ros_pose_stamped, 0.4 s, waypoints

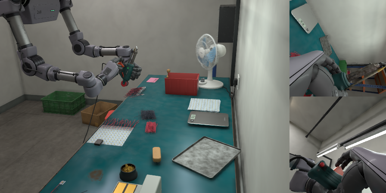R 481 4 318, 23 95 -22, 38 12 92, 61, tips 15 9 124, 24 83 125, 5 86 125, -11 40 60, -27 38 55. L 552 5 317, -4 -96 26, -86 17 48, 41, tips 15 -14 124, 22 -68 125, 5 -73 126, -13 -75 122, -34 -76 109. Base. Camera 1023 -1334 683, -27 90 -35, 96 27 -4
right_pose: {position: {x: 0.4809, y: 0.0045, z: 0.3179}, orientation: {x: -0.226, y: -0.747, z: -0.624, w: 0.033}}
right_gripper: {position: 0.0607}
right_thumb: {thumb_x: 0.0148, thumb_y: 0.0088, thumb_z: 0.1239}
right_index: {index_x: 0.0238, index_y: 0.0833, index_z: 0.1250}
right_middle: {middle_x: 0.0050, middle_y: 0.0857, middle_z: 0.1250}
right_ring: {ring_x: -0.0114, ring_y: 0.0398, ring_z: 0.0605}
right_little: {little_x: -0.0273, little_y: 0.0384, little_z: 0.0548}
left_pose: {position: {x: 0.5520, y: 0.0049, z: 0.3166}, orientation: {x: 0.519, y: -0.314, z: 0.382, w: 0.698}}
left_gripper: {position: 0.0414}
left_thumb: {thumb_x: 0.0151, thumb_y: -0.0140, thumb_z: 0.1241}
left_index: {index_x: 0.0224, index_y: -0.0683, index_z: 0.1255}
left_middle: {middle_x: 0.0050, middle_y: -0.0726, middle_z: 0.1258}
left_ring: {ring_x: -0.0133, ring_y: -0.0754, ring_z: 0.1215}
left_little: {little_x: -0.0341, little_y: -0.0758, little_z: 0.1091}
base: {forward: 0.0000, left: 0.0000, turn_left: 0.000}

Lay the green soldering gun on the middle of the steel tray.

right_pose: {position: {x: 0.4811, y: 0.0045, z: 0.3182}, orientation: {x: -0.226, y: -0.747, z: -0.625, w: 0.032}}
right_gripper: {position: 0.0738}
right_thumb: {thumb_x: 0.0152, thumb_y: 0.0027, thumb_z: 0.1246}
right_index: {index_x: 0.0242, index_y: 0.0905, index_z: 0.1248}
right_middle: {middle_x: 0.0050, middle_y: 0.0914, middle_z: 0.1248}
right_ring: {ring_x: -0.0114, ring_y: 0.0398, ring_z: 0.0655}
right_little: {little_x: -0.0272, little_y: 0.0377, little_z: 0.0593}
left_pose: {position: {x: 0.5523, y: 0.0049, z: 0.3171}, orientation: {x: 0.520, y: -0.312, z: 0.379, w: 0.699}}
left_gripper: {position: 0.0269}
left_thumb: {thumb_x: 0.0201, thumb_y: -0.0582, thumb_z: 0.1091}
left_index: {index_x: 0.0203, index_y: -0.0449, index_z: 0.1166}
left_middle: {middle_x: 0.0050, middle_y: -0.0577, middle_z: 0.1211}
left_ring: {ring_x: -0.0133, ring_y: -0.0693, ring_z: 0.1203}
left_little: {little_x: -0.0340, little_y: -0.0721, little_z: 0.1092}
